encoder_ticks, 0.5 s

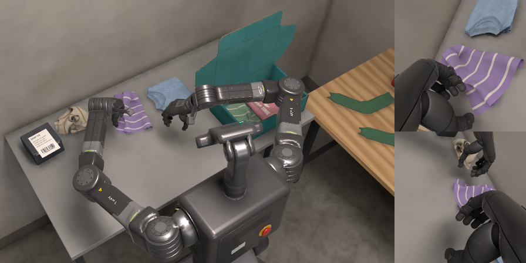R joints 84 47 -80 116 65 -65 37, 466 -106 142, 0 0 -100, 82 58 0, 47, tips 15 16 124, 21 78 125, 4 78 125, -12 79 121, -27 81 109. L joints 78 16 -71 55 76 -57 -10, 655 45 84, -1 0 -100, -71 70 0, 36, tips 15 -21 124, 21 -73 125, 4 -73 125, -13 -73 121, -28 -75 109. Torso joints 285. Base. Camera -447 487 1560, 48 -36 -80, -57 -82 3
2999,2588,1137,3372,2785,1313,2467,47,15,16,124,21,78,125,4,78,125,-12,79,121,-27,81,109,2934,2226,1242,2672,2911,1397,1934,36,15,-21,124,21,-73,125,4,-73,125,-13,-73,121,-28,-75,109,285,0,0,2048

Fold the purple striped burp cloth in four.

3000,2588,1137,3372,2786,1312,2467,48,15,16,124,21,78,125,4,78,125,-12,79,121,-27,80,109,2913,2101,1266,2434,2935,1460,1790,37,15,-21,124,21,-73,125,4,-73,125,-13,-73,121,-28,-75,109,285,0,0,2048
